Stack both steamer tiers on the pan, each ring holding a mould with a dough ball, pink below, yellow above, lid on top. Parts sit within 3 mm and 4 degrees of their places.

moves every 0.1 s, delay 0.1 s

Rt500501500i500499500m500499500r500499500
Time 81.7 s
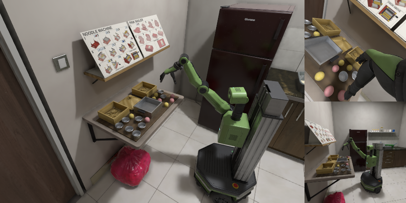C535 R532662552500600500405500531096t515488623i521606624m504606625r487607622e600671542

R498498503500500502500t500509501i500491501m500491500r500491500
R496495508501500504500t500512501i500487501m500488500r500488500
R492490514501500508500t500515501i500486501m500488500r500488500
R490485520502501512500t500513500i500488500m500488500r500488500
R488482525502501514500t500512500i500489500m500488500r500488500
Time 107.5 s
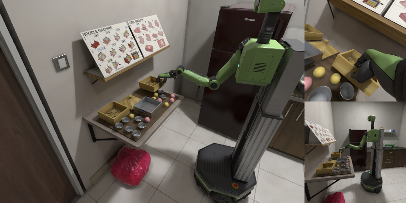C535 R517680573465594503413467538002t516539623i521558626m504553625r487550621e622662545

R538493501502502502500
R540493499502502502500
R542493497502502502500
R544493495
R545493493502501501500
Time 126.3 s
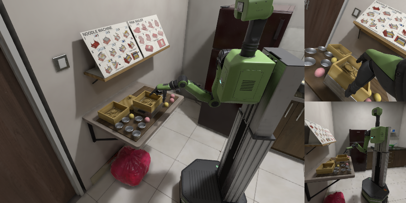C535 R508670506464593504411464528069t515491624i516604624m506545580r490539574e611672502

Rr500501497
R501496502501500501500t500512501i500492501
R503489506502500502500t500516502i500488502r500500499
R507489514504501502500t500515501i500488501
R512495524507501501500t500511500i500487500
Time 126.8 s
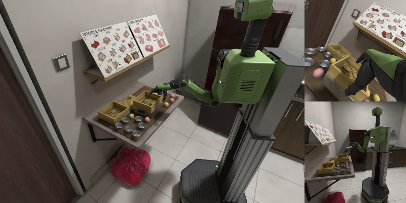C535 R509668507462592505411462527058t515498625i515598625m506544575r490541566e611671504

R516501532509501499500t500510500i500488500
R517504535510501498500t500513500i500488500
R517506534510500497500t500511500i500488500
R516506532510499496500t500509500i500488500
R515506531509499495500t500508500i500488500
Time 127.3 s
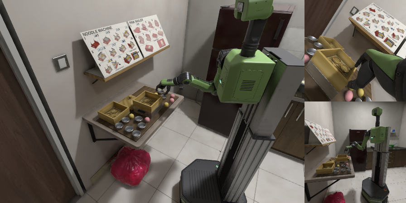C535 R517668524464591520411460522030t515516625i515579625m506544575r490540566e623661528

R514507531509498495500t500509500i500488500
R513507530508497495500t500510500i500495500
R512507528507497494500t500504500i500495500
R511507526507497494500t500505500
R510508525506496494500t500506498i500492498m500500499
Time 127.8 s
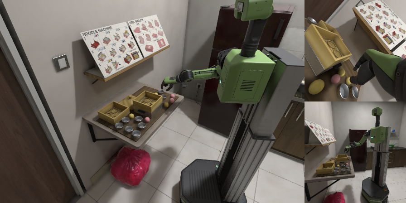C535 R525672541472590533407466512011t515529625i516565626m506544575r490540566e630638551

R508513522501498495500t500503500i500499500m500500499
R506522519494504498500m499500500
R504528514490508501500m500500501
R503529507489509503500
R501525503490509503500
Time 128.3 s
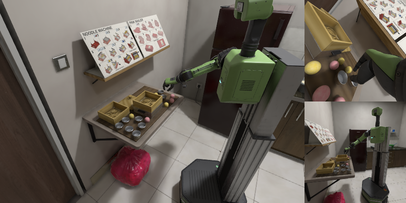C535 R529682552478593531405472515006t515532625i516562626m506544574r490540566e631626558

R500519501493507502500
R499512500496504501500
R500505500498502501500
R500501500
hold
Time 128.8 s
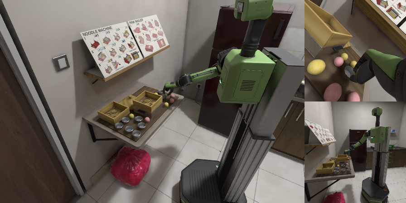C535 R529691553477595522409471529007t515532625i516562626m506544575r490540566e634636551

hold
hold
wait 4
R501505500
R501510500500500499500
R501513499
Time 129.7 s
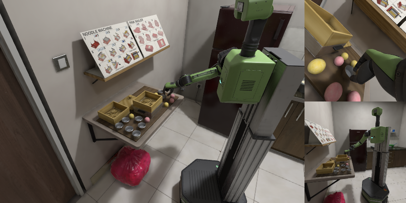C535 R530692553477595522409472529007t515532625i516562626m506544575r490540566e634636551

R500514499
R500513500
R500511500500499500500
hold
R500502500
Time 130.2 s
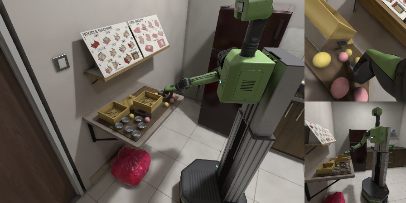C535 R530699552478595521408472528007t515532625i516562626m506544575r490540566e635643545

R500500500
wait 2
Rt500507500i500494500
hold
Rt500507500i501494500
Rt500507500i501494500
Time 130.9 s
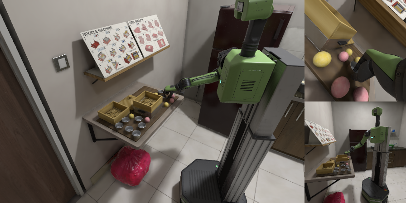C535 R530699552478595521408472528000t515537625i516557626m506544575r490540566e635643545

Rt500505499i501494499
Rt500506498i501494498m500500499
Rt501514494i502487494m500500497r500500498
Rt503523490i504480490r500500497
Rt503523490i504479490m500500497r500500497
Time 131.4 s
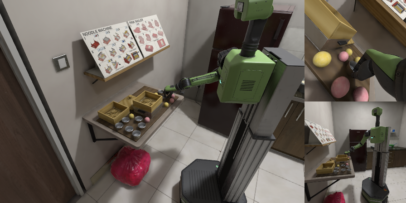C535 R530699553478595521408472528000t515541624i516554625m506544573r490541565e635643545

R500494499i504478490m500500497r500500497
R500485499502499500500m500500497r500500497
R498474499505497499500m500500497r500500497
R495465498510494499500m500500497r500500497
R487463496511495500500
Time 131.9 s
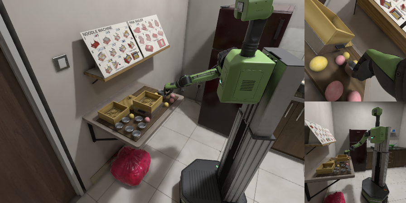C535 R529691552478594526407472523000t514542624i517554625m506544568r490541560e634638549

R477466493508501502500t504522490m500500497r500501497
R469469488504506504500
R465471483501506504500m500500497
R464472478499504503500m500501498r500501499
R464473474497502502500
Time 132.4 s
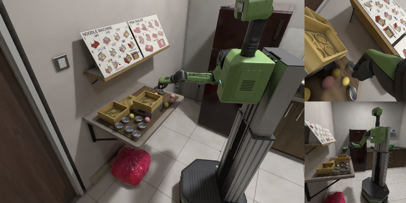C535 R515673546475590536409465524000t514543624i517554625m507544564r490542557e622650542

R465474469495500502500
R467475465494498501500
R472488467494497498500t505521491m500500499r499501500
R477511473494497494500
R484525482494497493500
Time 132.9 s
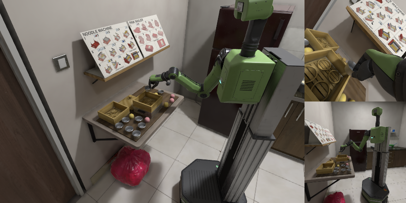C535 R497664529475593526409469526000t514542624i517554625m507545563r490543556e595665520

R492526491496499495500
R498519498498500497500
R501509500
hold
R500500499t506522491
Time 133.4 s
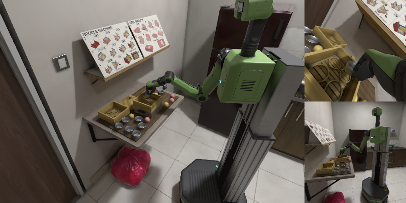C535 R494674526482596521406477526000t515542624i517554625m507545562r489543556e591667512

hold
hold
hold
R501503502500500501500
R501507503500500502500
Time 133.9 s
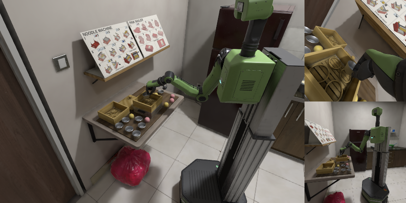C535 R494674526482596521406476526000t515542624i517554626m507545562r489543556e591667512

R501510504500500502500
R501512504500500502500
R501514503499500502500
R500514502
R500513501
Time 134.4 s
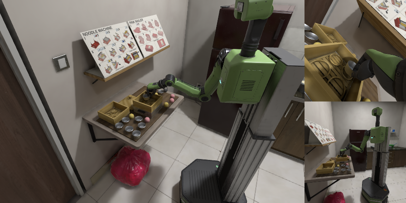C535 R495680528478595520407473526000t515542624i517554626m507545562r489543556e596668513

R500510500
R501508500
R502507500t507522490
hold
hold
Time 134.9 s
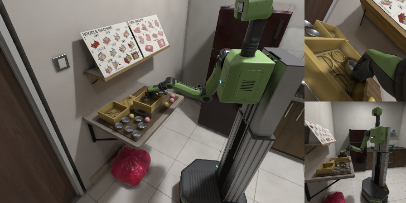C535 R495685528478596520407473526000t516542624i517554626m507545562r489543556e598668512

R500500500500500500500
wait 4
R500499499
hold
hold
R500500500
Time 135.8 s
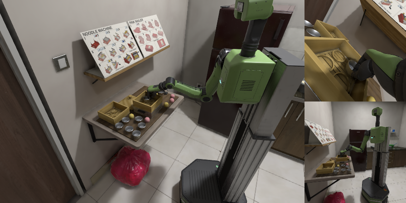C535 R495685528478596520407473526000t516542624i517554626m507545562r489543556e599668512

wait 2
Rt503511496i501489496
R500499500t501500500i500499500
Rt500499500i500501500
R500498500t500498500i500502500
Rt500497499i500504499
R500497499t500493499i499506499m500500502r500499502
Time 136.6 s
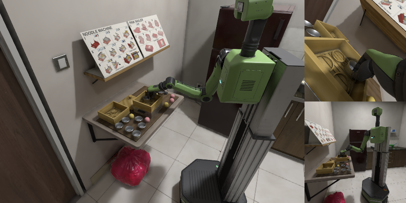C535 R495685528478596520407473526000t515540625i517556626m507545562r489543556e598668512

R500493499t500494500i499505500m500499507r501498506
R500488500501500500500i499502500m500499505r501497507
R500481500501500501500m500498505r500498506
R501474501502501502500m500498504r500499504
R504467509503503502500
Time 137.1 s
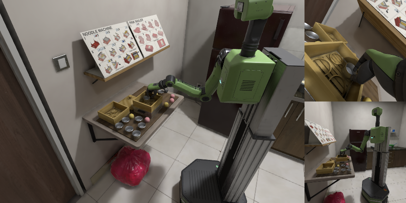C535 R495679528478595521407472526004t515533624i516561625m507543568r490540563e597668513

R507467518504505500500m500500502r500500502
R510483528503508496500m500501502
R512502536501512492500
R512514539499514490500
R512518537498515490500m500501501
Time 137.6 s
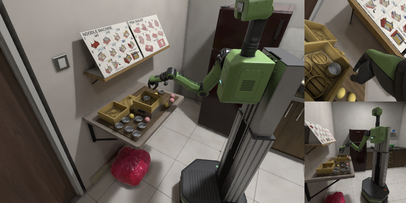C535 R500669539485595528410475536004t515533624i516561625m507542573r490540566e595662524

R512519536498515491500m500501501
R512519536498515491500
R512518535498515491500
R512518534497515492500
R512518534497515493500
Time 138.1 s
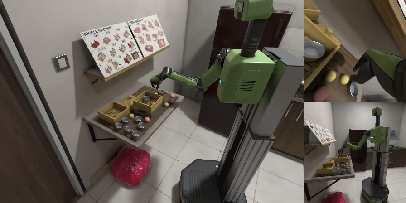C535 R507679559509597524421493561004t515533624i516561625m507543574r490540566e592657531

R511517533497515494500
R511516532497515495500
R510515529497514495500
R509512522498511496500
R506507515499508498500
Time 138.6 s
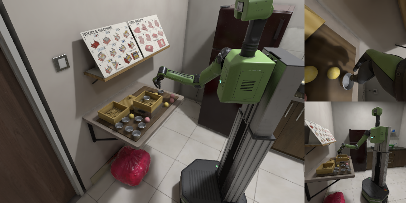C535 R513689576526596513441505581004t515533624i516561625m507543574r490540566e587653535

R504503508
R502500503500501500500
R501500500
hold
hold
R500509500t500498500i499501500
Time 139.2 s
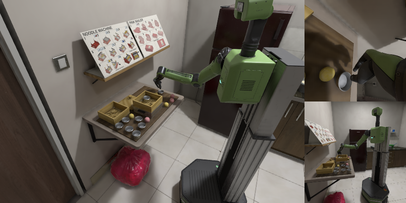C535 R515691580528595509448507585004t515533624i516561625m507543574r490540566e586651536

R499517500499499500500
R499519500498500500500t500499500
R499516500499500501500
R500509500
hold
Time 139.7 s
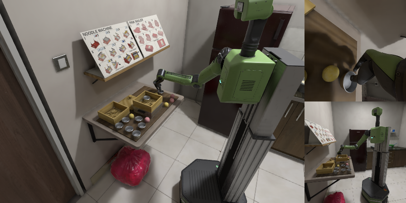C535 R515698580528596508447509584006t515531624i515562625m507544574r490540566e586653535

hold
hold
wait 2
R500500499t500505500i500497500
Ri501496500
Rt500505500
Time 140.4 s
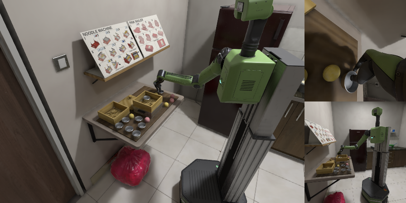C535 R515699580528596508447508584003t515534625i516560625m507544574r490540566e586653535

Rt500505500i501496500
Rt500505500i500496500
Rt500505500i500496500
Rt500504500i500496500
Rt500505498i500496498
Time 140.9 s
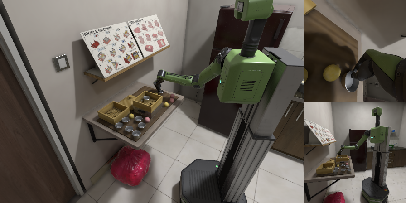C535 R515699580528596508447508584000t515540625i516556626m507544574r490540566e586653535

Rt501514495i502488495m500500498r500501498
Rt503521490i504480490m500500497r500500497
Rt503522490i504479490m500500497r500500497
Ri504479490m500500497r500500497
Rm500500497r500500497
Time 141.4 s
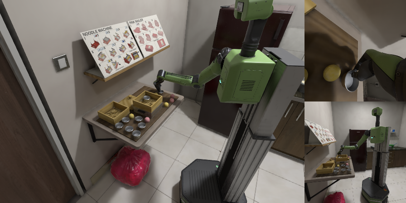C535 R515699580528596508447509584000t515542624i517554625m507544571r490540563e586653535

Rm500500497r500500497
Rm500500497r500501497
R500498500
R500490500501500500500m500500497r500501497
R499479499502499500500
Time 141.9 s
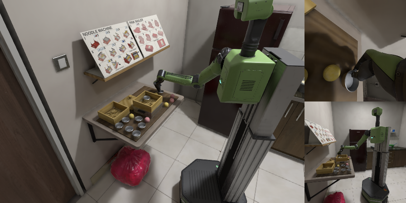C535 R515699580528596508447508584000t515542624i517554625m507544567r490541559e586653535

R499467495504497501500m500500497r500501498
R498459490505494502500
R496461480505489501500
R493467470503485500500m500501499r500501499
R490474463502483499500
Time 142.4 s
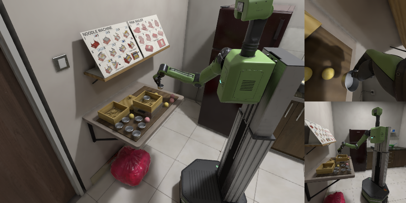C535 R513680574524595519436501577000t515542624i517554625m507544563r490542556e589652537

R489481461501482499500
R489485460500482499500
R489487459500482500500
R489487459500482500500
R489487458500482500500
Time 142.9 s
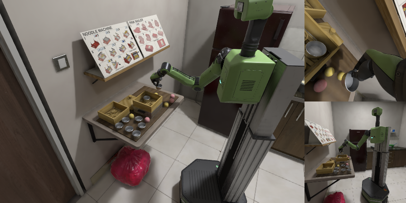C535 R508670553516595528414500551000t515542624i517554625m507545563r490543555e587656530

R488486458500482501500
R488486457500482502500
R489489457500483502500
R489494457499483502500
R489507460498484499500
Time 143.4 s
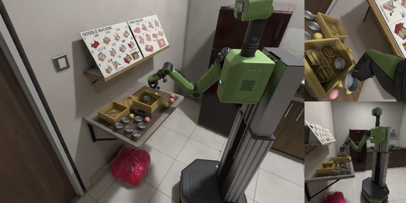C535 R501664531504595532402497520000t515542624i517554625m507545563r490543555e581662517

R490519466497487497500
R494525479497492496500
R497523491498497496500
R499514497499499497500
R500505499
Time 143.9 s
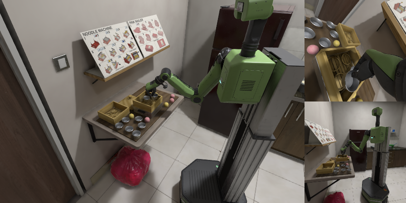C535 R498673518504596529400503504000t515542624i517554625m507545563r490543555e580666504

hold
hold
hold
R501506500500500501500
R501513500
R501517500500500501500
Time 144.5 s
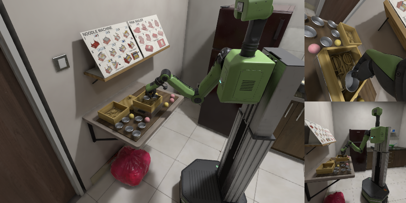C535 R498676518504596528400503503000t515542624i517554625m507545563r490543555e581666504

R501519500500500502500
R500516500
R500512500
R498509500500500500500
R498507500
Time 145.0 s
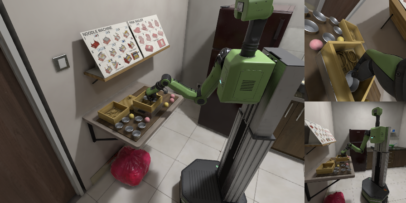C535 R498684519502596528400501503000t515542624i517554625m507545563r490543555e586668503

hold
R500501499t504521491
R500501499
R500501500500500500500
hold
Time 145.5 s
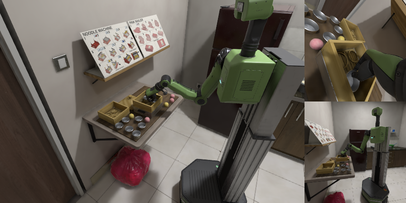C535 R497685518502596528400501503000t515542624i517554625m507545563r490543555e587668503

hold
R500500500t502511496i501489496
R500499500t499500500i500499500
Rt500498500i500501500
R500499500t500497500i500502500
R500498500t501497500i500503500
R500497500t501497500i500504500
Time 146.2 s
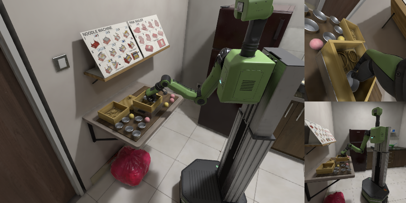C535 R497685518502596528400501503000t515540624i516556625m507545563r490543555e586668503

R500494500t500496500m500500501r500499501
R500490500t500496500i500501500m500499505r500498505
R500484500i499501500m500499504r500497506
R500478499501500501500t500498500m499499507r500498507
R500472499502500503500m499500504r500499505
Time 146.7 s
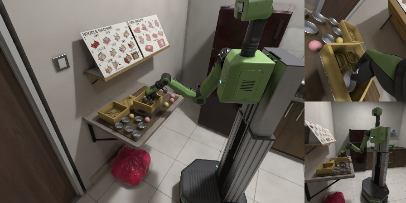C535 R497680518502596528400501503003t515534624i516560625m507544566r490541560e585667503

R501469500502500505500m500501504r500500504
R501472500502500505500m500500502
R501479500501500504500m500500502
R500489500501500502500m500500502
Rm500500502
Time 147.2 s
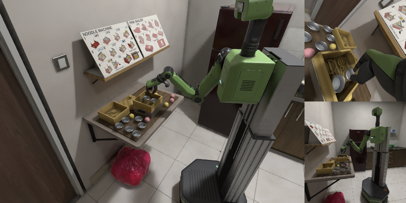C535 R498666518495595531400493503004t515534624i516560625m506544572r490540566e581666505

Rm500500502
hold
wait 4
R499500500
hold
hold
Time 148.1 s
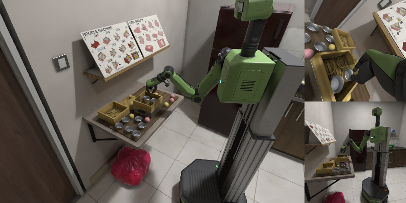C535 R497665519494595531400493503004t515534624i516560625m506544574r490540566e581666505

hold
B500500502
B500500508
B500500517
B500500527
R500500499 B500500536
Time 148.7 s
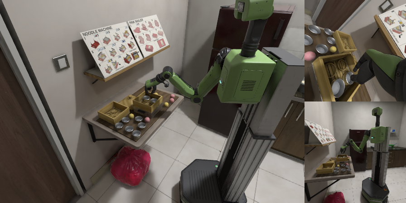C535 R495665514493595531400493499004t515534624i516560625m506544574r490540566e579666504

R500500499 B500500544
R500500499 B500500551
R499500499500499500500 B500500558
B500500564
B500500569
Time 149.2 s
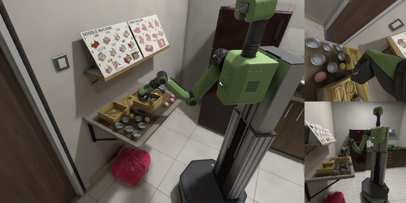C535 R483666488487595529402493480004t515534624i516560625m506544574r490540566e569666495

B500500573
B500500577
B500500579
R500500499 B500500581
B500500582
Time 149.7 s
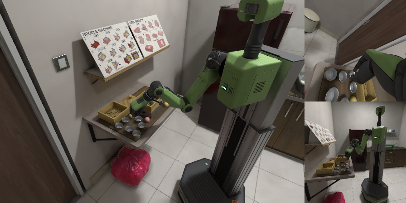C535 R475666447479595524412493453004t515534624i516560625m506544574r490540566e555666478

B500500581
B500500579
B500500576
B500500573
B500500568
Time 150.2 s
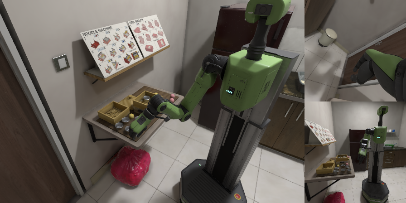C535 R480666402473595517430493429004t515534624i516560625m506544574r490540566e547666456

B500500563
B500500556
R501500501 B500500549
B500500541
R500500501 B500500533
